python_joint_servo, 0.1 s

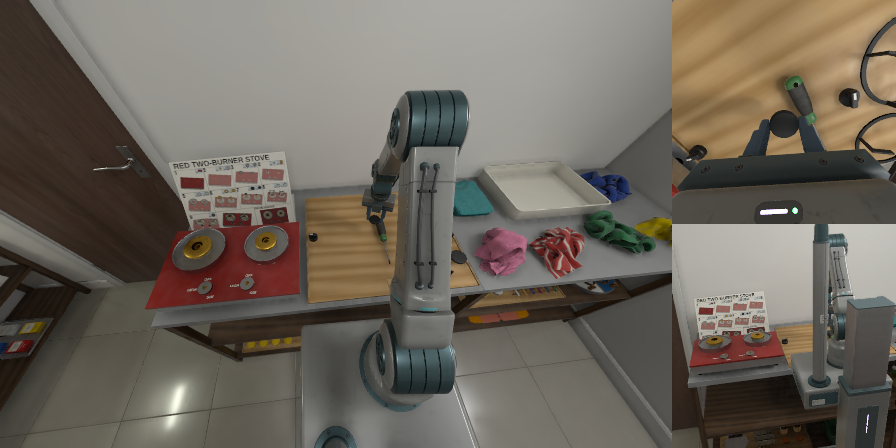R joints 5 37 -2 108 3 36 13, 550 -57 102, 0 0 -100, -38 -93 0, 41. Torso joints 553. Base. Camera 0 143 759, 63 -6 -78, -9 -100 0
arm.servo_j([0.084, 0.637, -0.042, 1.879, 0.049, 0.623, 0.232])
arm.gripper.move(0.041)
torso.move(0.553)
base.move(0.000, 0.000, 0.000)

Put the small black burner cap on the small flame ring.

arm.servo_j([-0.032, 0.590, -0.017, 1.931, 0.021, 0.625, 0.268])
arm.gripper.move(0.031)
